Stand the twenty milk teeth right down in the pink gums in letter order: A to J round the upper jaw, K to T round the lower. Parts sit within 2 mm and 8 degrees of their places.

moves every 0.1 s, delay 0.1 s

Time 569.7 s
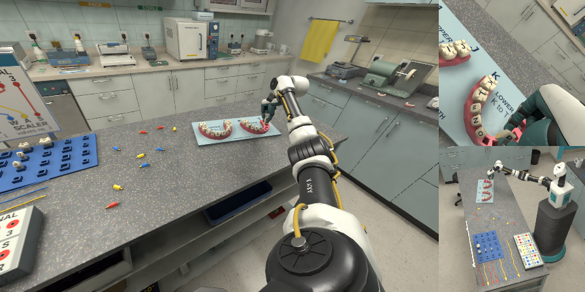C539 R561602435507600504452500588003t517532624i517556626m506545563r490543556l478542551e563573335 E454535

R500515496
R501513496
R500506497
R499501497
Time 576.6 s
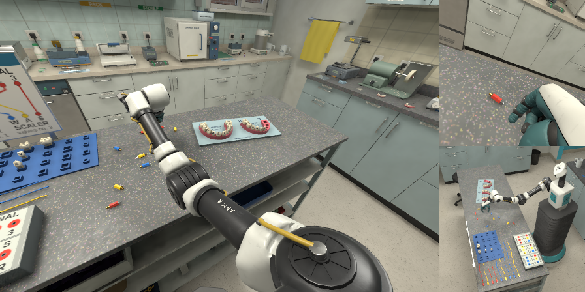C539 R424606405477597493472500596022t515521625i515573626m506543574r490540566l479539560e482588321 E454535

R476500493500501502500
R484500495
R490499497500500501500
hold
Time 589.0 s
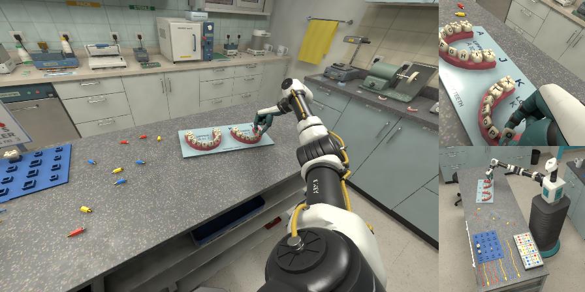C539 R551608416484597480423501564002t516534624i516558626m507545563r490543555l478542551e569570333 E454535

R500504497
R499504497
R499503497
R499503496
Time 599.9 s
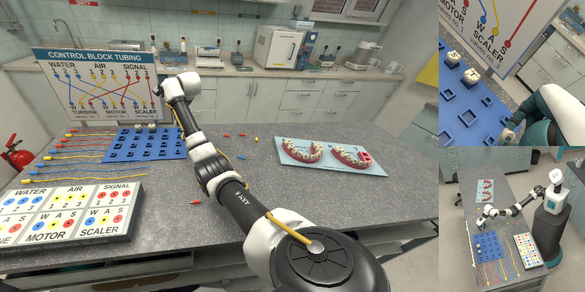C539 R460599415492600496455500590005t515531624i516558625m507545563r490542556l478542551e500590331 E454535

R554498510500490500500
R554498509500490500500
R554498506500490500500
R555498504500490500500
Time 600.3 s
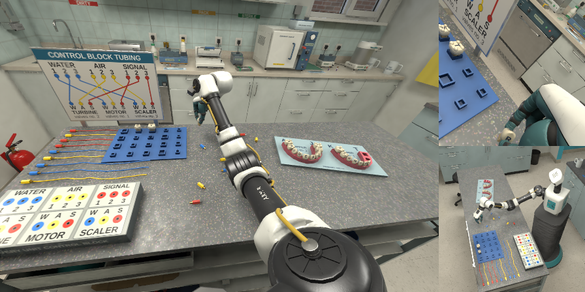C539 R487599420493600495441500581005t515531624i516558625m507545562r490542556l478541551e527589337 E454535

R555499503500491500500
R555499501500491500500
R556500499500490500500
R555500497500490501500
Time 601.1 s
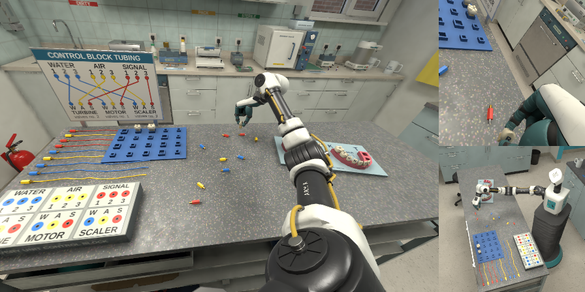C539 R532600420495600494422500562005t515531624i516558625m507545562r490542556l478541551e562576334 E454535

R551501491500491500500
R546501491499492500500
R536500492500494500500
R526500492500495500500
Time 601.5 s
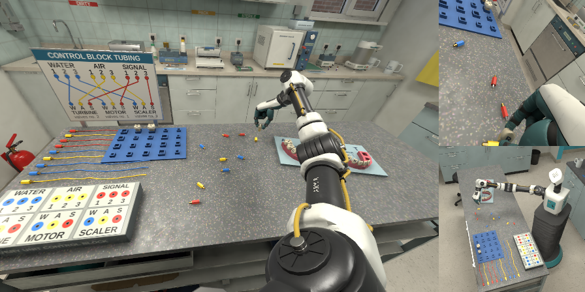C539 R553601418495600493414499552005t515531624i516558625m507545562r490542556l478541551e568569333 E454535

R518499493500497499500
R508499494
R503499495500499499500
hold
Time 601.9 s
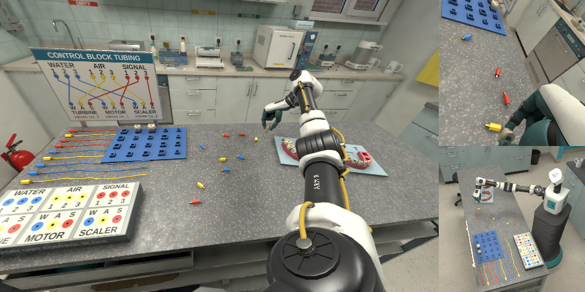C539 R560602417496600493412500548005t515531624i516558625m507545562r490542556l478541551e566567335 E454535

hold
hold
Rt503516495i503485494r500501499
hold
B499499499
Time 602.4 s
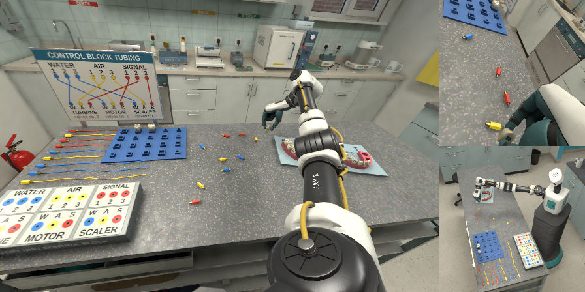C539 R560602417496600493412500548005t515531624i516558625m507545562r490543556l478541551e566566335 E454535

B495496496
B490492491
B484488486
B479484482
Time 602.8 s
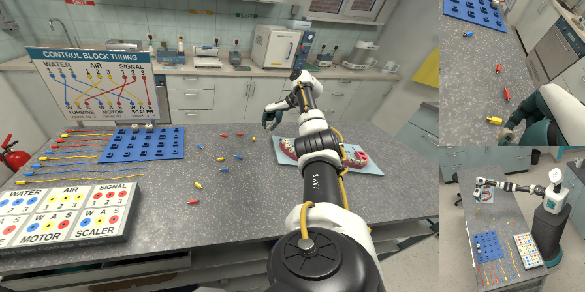C539 R561602417496600493412500548005t516531624i517558625m507545562r490543556l478542551e569566334 E454535

B475480478
B471477474
B469476472
B467474471
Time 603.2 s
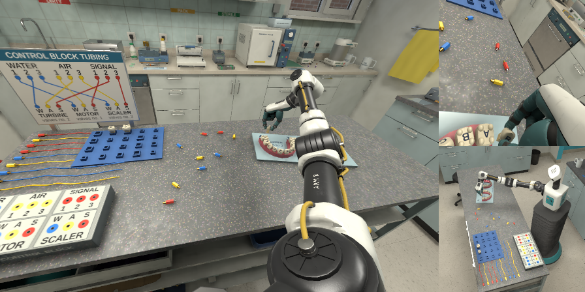C539 R561602417496600493412500548005t516531624i517558625m507545562r490543556l478542551e566566335 E454535

B466474470
B466474470
B468475471
B470476473
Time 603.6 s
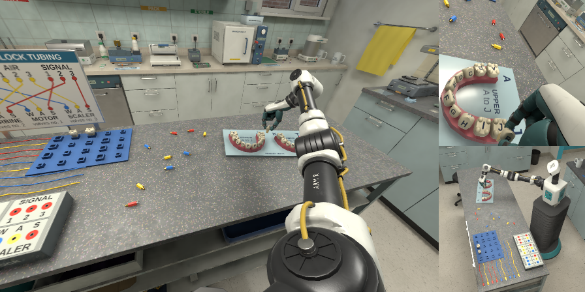C539 R560602417496600493412500548005t516531624i517558625m507545562r490543556l478542551e565566335 E454535

B472478476
B476481479
B480485482
B486489487
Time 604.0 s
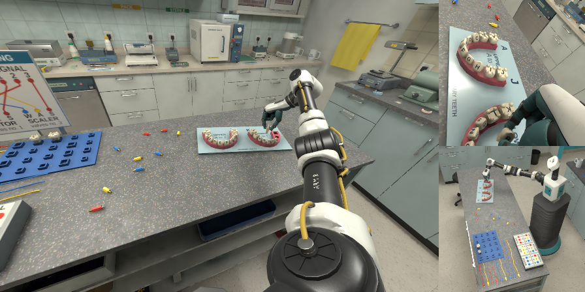C539 R560602417496600493412500548005t516531624i517558625m507545562r490543556l478541551e565566335 E454535

B491492492
hold
hold
hold
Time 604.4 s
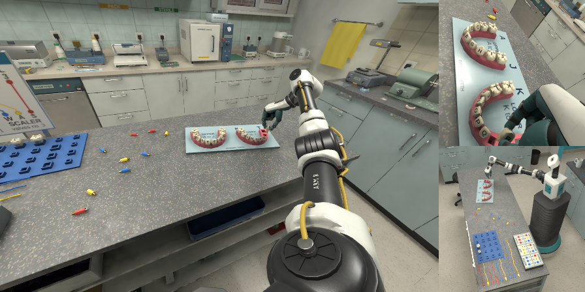C539 R560602417496600493412500548005t516531624i517558625m507545562r490543556l478541551e565566335 E454535

hold
hold
hold
R500506496
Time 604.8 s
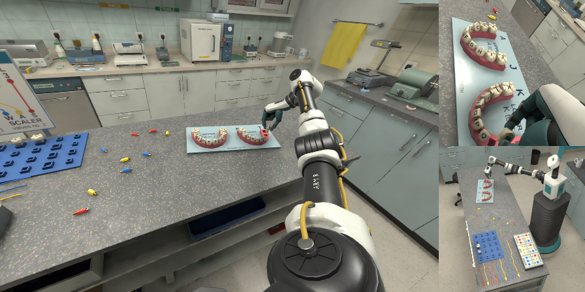C539 R560602417496600493412500548005t516531624i517558625m507545562r490543556l478541551e566566335 E454535

R499513496
R499512496
R500506496
R499502496t504516496
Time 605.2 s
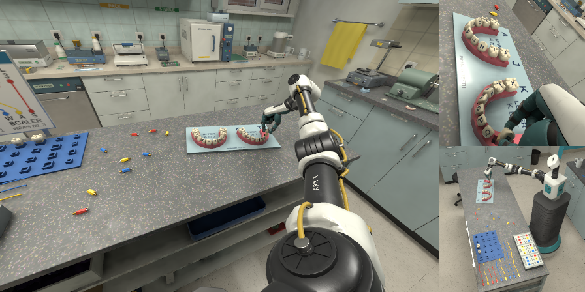C539 R560606417496600493412500548005t516531624i517558625m507545562r490543556l478541551e566568334 E454535

R499499496
hold
hold
Rt501516495
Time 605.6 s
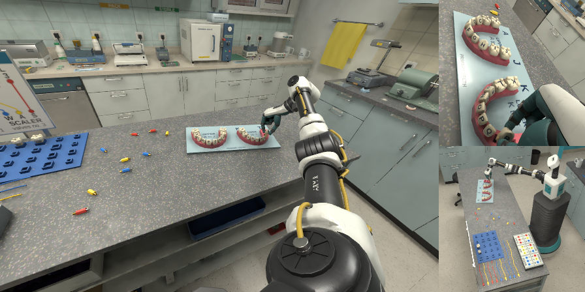C539 R560607417496600493412500548005t518531624i517558625m507545562r490543556l478541551e567568334 E454535

hold
R499499496500500499500
R499501497500499499500
R499503497500499499500
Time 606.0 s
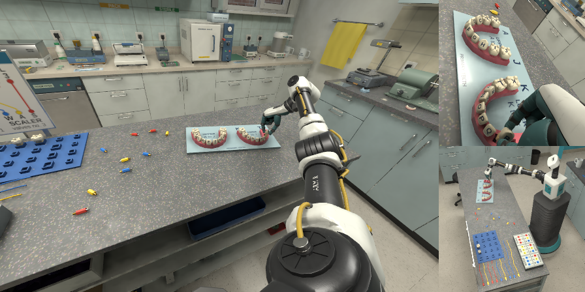C539 R560608417497600492412501548005t517531624i517558625m507545562r490543556l478542551e565568335 E454535

R499504497
R499504496
R499503496
R500503496
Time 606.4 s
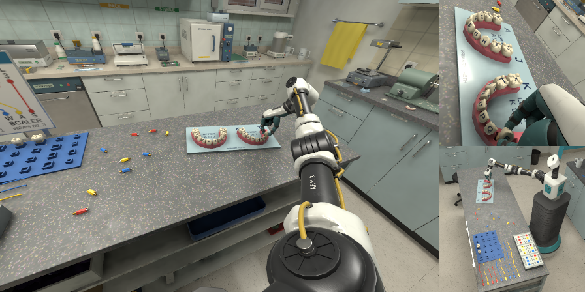C539 R560610417497600492412501547005t517531624i517558625m507545562r490543556l478542551e564569335 E454535

R499504495
R499504495
R500504496t500516495
R500504496
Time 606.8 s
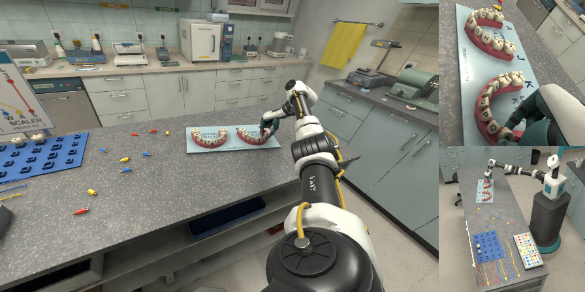C539 R560612417498600492412501547005t517531624i517558625m507545562r490543556l478542551e565569335 E454535

R500504496
hold
R499498496
hold
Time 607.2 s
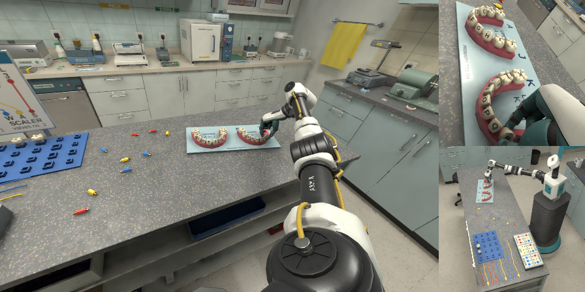C539 R560614418497600492412501547005t516531624i517558625m507545562r490543556l478541551e564570335 E454535

R500498496
hold
hold
hold
Rt501514495i502486495
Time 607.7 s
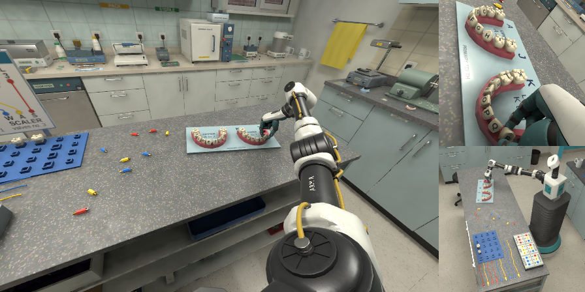C539 R560614417497600492412501547005t516531624i517558625m507545562r490543556l478541551e564570335 E454535

R500496496t500506498i500494498
R500494496t500499500i500501500
R499491496t500497500i500502500
R499485496t500495500i500504500
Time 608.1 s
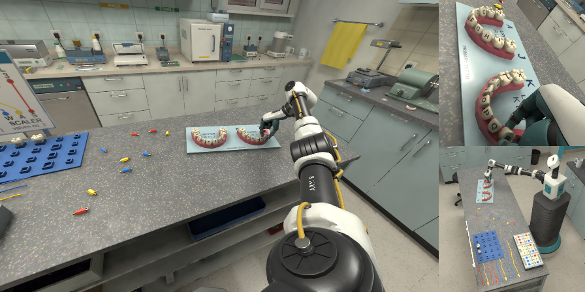C539 R560613417497600492412501547007t516530624i516560626m507545562r490543556l478542551e564570335 E454535

R497480496500501500500t500487500i500514500m500500502r500499502l500499501
R492479498500504500500t499486500i499517499m500498507r500498506l501498505
R488482500501506500500t499491500i499512499m499499509r500499504l500499504
R481487504502510499500i499505500m499499507r500499503l501499503
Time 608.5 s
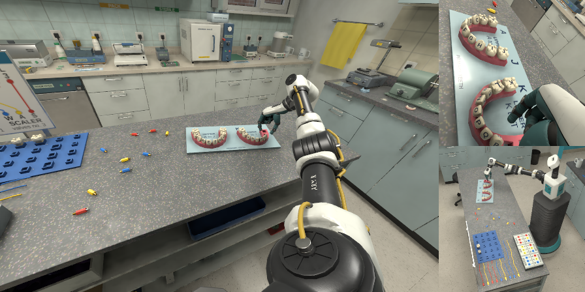C539 R558606418497600492414502550026t516518624i516574625m507543567r490541559l478540554e565568335 E454535

R475490507502514499500m500501505r500499505l500500502
R469493508502516499500m500500503
R467494508503518499500r500500505
R466496507503518499500m500500501r500500502l501500502
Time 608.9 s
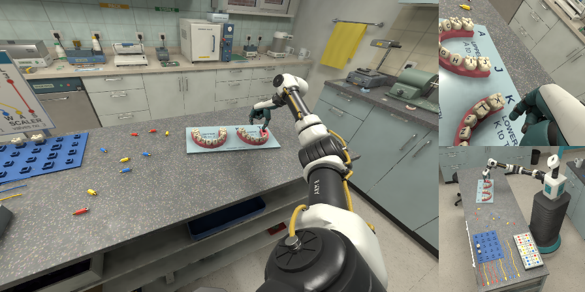C539 R545602423499600496429502570029t515516624i515577626m506543574r490540565l478540557e571571331 E454535

R467496507502518499500
R466497506502518499500
R466498504502518498500l500500502
R466498502502518497500
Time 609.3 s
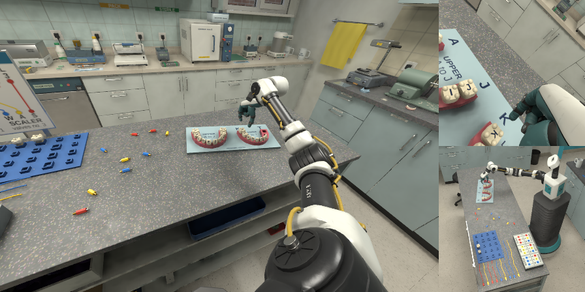C539 R533602426500600499447501585029t515516624i515577626m506543574r490540566l479540558e566577332 E454535

R466498501502518498500
R466499499502518498500
R466500497501519497500
R466501496501519497500
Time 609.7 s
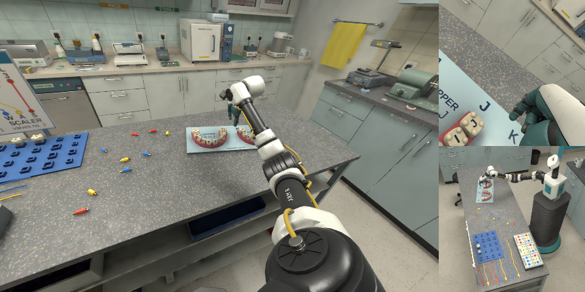C539 R516602427503600501476500597029t515516624i515577626m506543574r490540566l478540560e544590335 E454535

R466502495501518497500
R469502494500516497500
R472501493500514497500
R477501494500512497500
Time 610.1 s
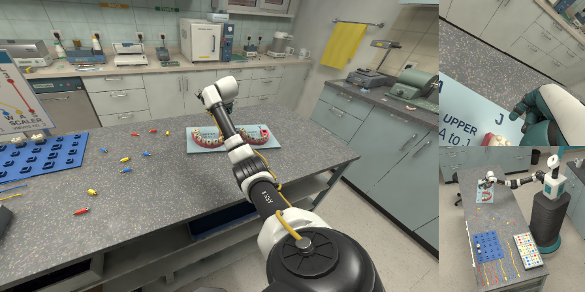C539 R504603425506600500498500600029t515516624i515577626m506543574r490540566l478540560e528594335 E454535

R483500495500509498500
R489500497500506499500
R494499498
R498499498500501499500
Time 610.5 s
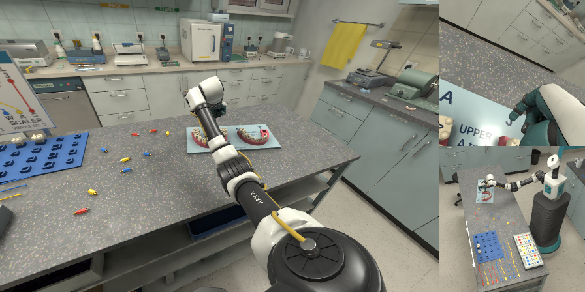C539 R498604424508600499510500599029t515516624i515577626m506543574r490540566l478540560e516594334 E454535

hold
R500498498
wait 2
B503503504
B509508510
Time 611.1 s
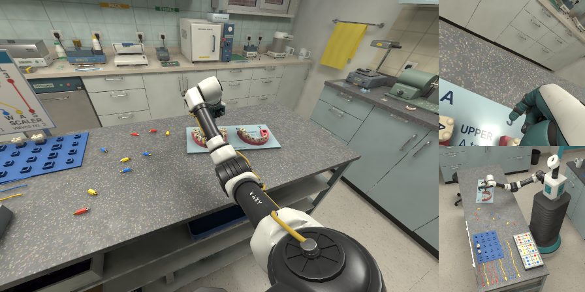C539 R497604424509600499511500599029t515516624i515577626m506543574r490540566l478540560e515593334 E454535

R498498498501500500500 B516514516
B523519523
B528525529
B532529534
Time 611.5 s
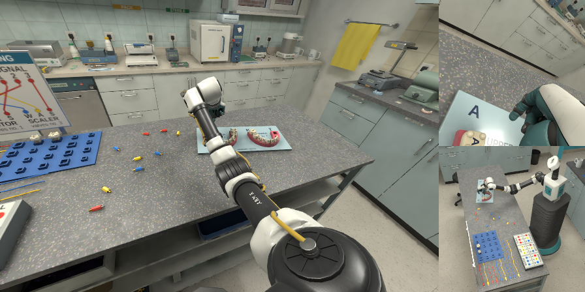C539 R496604424509600500511499599029t515516624i515577626m506543574r490540566l478540560e513594334 E454535

R499498499 B536533539
B540536543
B543539546
B545541548
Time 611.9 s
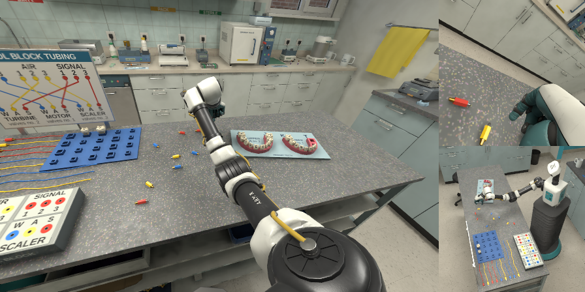C539 R497604424509600499511500599029t515516624i515577626m506543574r490540566l478540560e514594333 E454535

B545542549
B545542549
B544541548
B542538545
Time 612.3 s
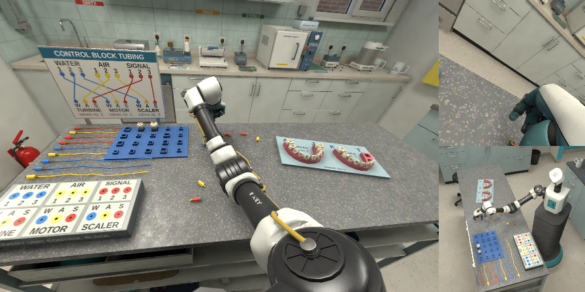C539 R497604424509600499511500599029t515516624i515577626m506543574r490540566l478540560e515594333 E454535

B539535542
B535532538
B531528533
B527523528
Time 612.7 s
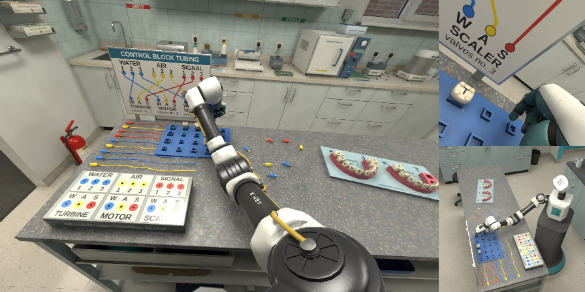C539 R498604424509600499511500599029t515516624i515577626m506543574r490540566l478540560e516594333 E454535

B521518522
B514513515
B508507508
hold
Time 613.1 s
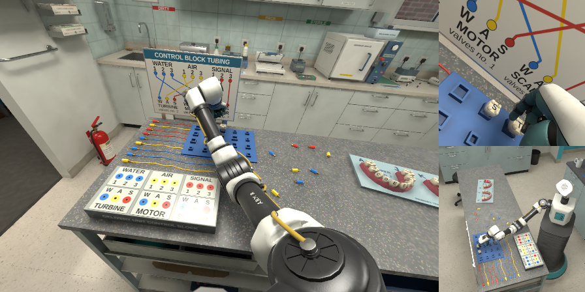C539 R498604424509600499511500599029t515516624i515577626m506543574r490540566l478540560e517594333 E454535

hold
hold
hold
hold
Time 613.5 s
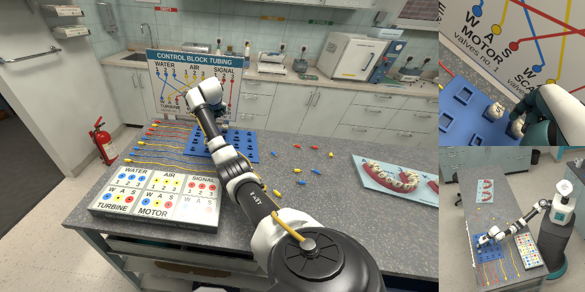C539 R498604424509600499511500599029t515516624i515577626m506543574r490540566l478540560e515594334 E454535

R499496503
R500494508
R499494512
R497496515
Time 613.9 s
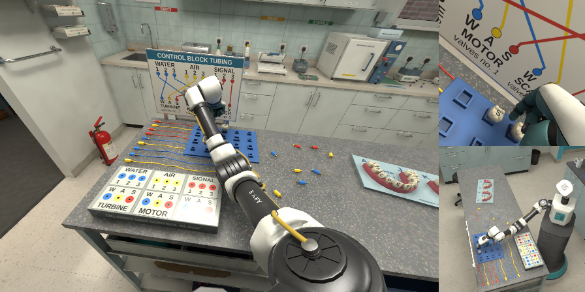C539 R497603426509600499511500599029t515516624i515577626m506543574r490540566l478540560e514592334 E454535

R497500516
R497504515501499500500
R497506512
R499504508
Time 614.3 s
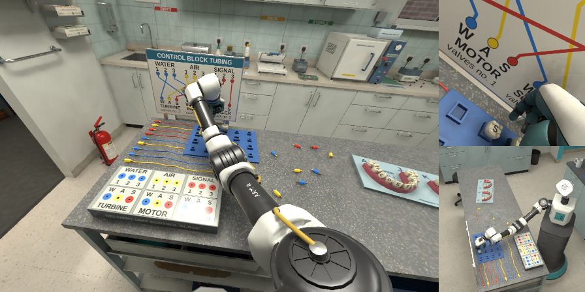C539 R496604433509600499510500599029t515516624i515577626m506543574r490540566l478540560e509584337 E454535

R500502504
R500501501
R499499499
hold
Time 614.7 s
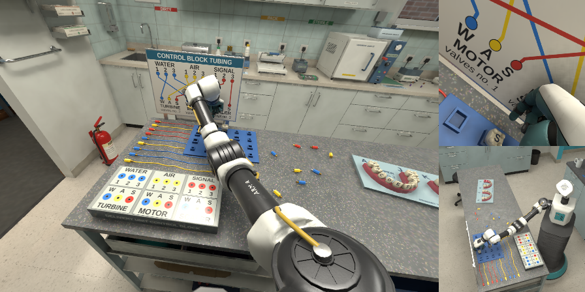C539 R496606436509600500510500600029t515516624i515577626m506543574r490540566l478540560e508581337 E454535

R500498498500500500500
hold
hold
R501501498t500505500i500495500
R502506498
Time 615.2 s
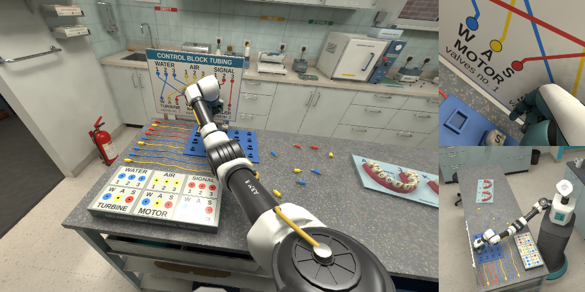C539 R495606436509600500510500600029t515516624i515577626m506543574r490540566l478540560e508581337 E454535

R502513498i500494500
R501517498t500504500i500494500
R500515498t500504500i500494500
R500509498i500494500
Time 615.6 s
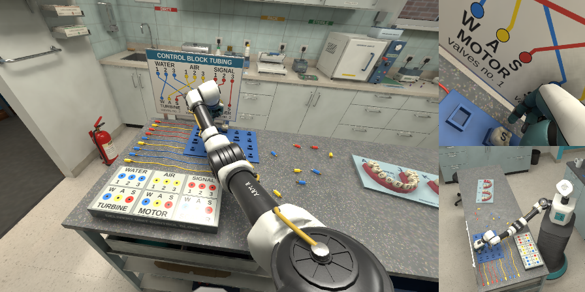C539 R496612437509600499510500600020t515521624i516570626m506543574r490540566l478540560e509584337 E454535

Rt500504500i500494500
Rt500504500i500494500
Rt499504500i500494500
R500498498t499500500i500498499
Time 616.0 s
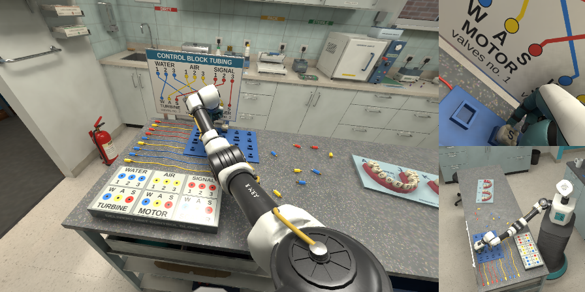C539 R496615437509600500510500600012t515526624i516563626m506543574r490540566l478540560e509585336 E454535

Rt500506499i501493498l501500499
Rt501512497i502488496m500500497r500500497l501500497
R501497498t502517495i502484494
R501491498i502485495m500500497r500500497
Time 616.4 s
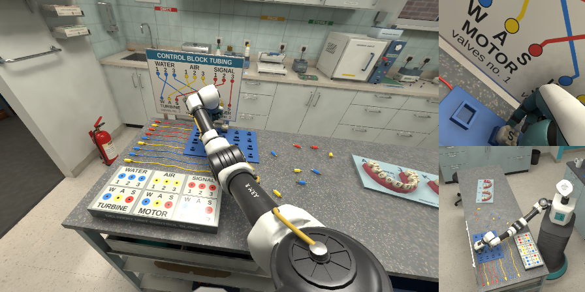C539 R496615437509600500510500599011t515526624i516561625m506544573r490540565l479540559e509585336 E454535

R500484498t502517496i503484495m500500497r500500497l500500498
R500475497m500500497l501500498
R502471497500499500500m500500497r500500497l501501498
R505471497500496500500m500500497r500500497l500501498
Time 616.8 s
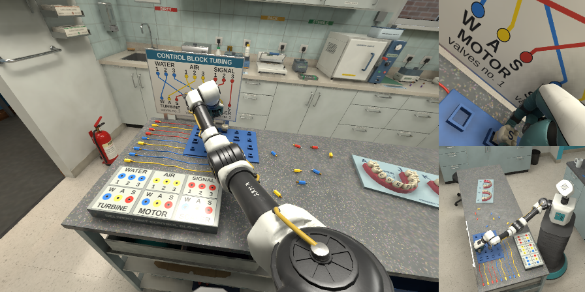C539 R496610436509600500510500600010t515527624i516561626m507544569r490540561l479540556e508583337 E454535

R508476495500494500500
R512483493500490500500t502516495m500500497r500501497l500500498
R517488492500487500500
R520493491500484500500m500500497l500501498
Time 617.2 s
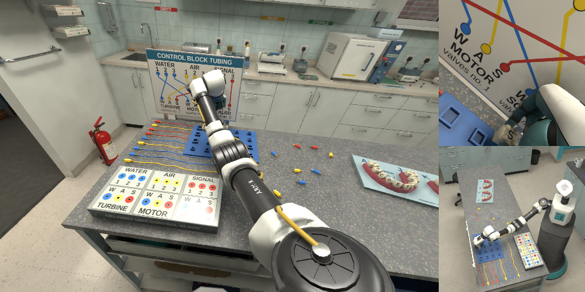C539 R500600435509600501498499600010t515528624i517561626m507544566r490540558l479541553e515583338 E454535

R522495490499482500500
R523496490499482500500m500501498r500501499
R523496489500482500500
R523496489500481501500
